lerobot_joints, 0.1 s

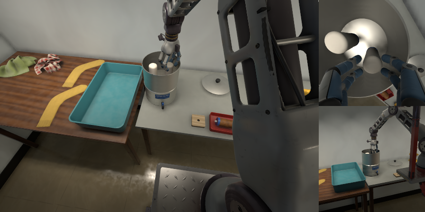R joints -20 46 82 0 51 61, 839 226 257, 0 0 -100, 75 -66 0, 45, tips 19 -31 146, 18 30 146, -18 30 147, -18 -30 146. Torso joints 509. Base. Camera 228 200 729, 57 8 -82, 13 -99 0
{"j1.pos": -20.2, "j2.pos": 46.3, "j3.pos": 82.4, "j4.pos": 0.1, "j5.pos": 51.0, "j6.pos": 61.3, "grip.pos": 36, "thumb_x.pos": 18.5, "thumb_y.pos": -30.9, "thumb_z.pos": 146.4, "index_x.pos": 18.4, "index_y.pos": 30.5, "index_z.pos": 146.2, "middle_x.pos": -18.4, "middle_y.pos": 29.7, "middle_z.pos": 146.6, "ring_x.pos": -18.4, "ring_y.pos": -30.5, "ring_z.pos": 146.3, "t1.pos": 508.9, "forward.pos": 0.0, "left.pos": 0.0, "turn_left.pos": 0.0}

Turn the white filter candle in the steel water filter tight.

{"j1.pos": -20.2, "j2.pos": 46.6, "j3.pos": 82.5, "j4.pos": 0.1, "j5.pos": 50.7, "j6.pos": 52.2, "grip.pos": 36, "thumb_x.pos": 18.1, "thumb_y.pos": -31.0, "thumb_z.pos": 145.9, "index_x.pos": 18.4, "index_y.pos": 30.6, "index_z.pos": 146.1, "middle_x.pos": -18.4, "middle_y.pos": 30.3, "middle_z.pos": 146.7, "ring_x.pos": -18.4, "ring_y.pos": -30.7, "ring_z.pos": 146.4, "t1.pos": 508.9, "forward.pos": 0.0, "left.pos": -0.2, "turn_left.pos": 0.0}
